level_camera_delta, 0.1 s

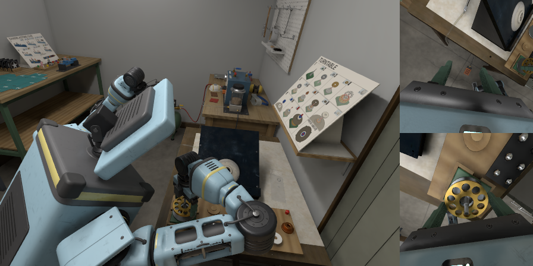R -5 680 583, 0 100 -1, 61 0 -79, 94. L -178 476 942, 41 91 10, 25 -1 -97, 65. Base. Camera 756, 4 51 86, 100 -8 0

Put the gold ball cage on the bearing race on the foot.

R500505500501501500491 L500500500 B500500500
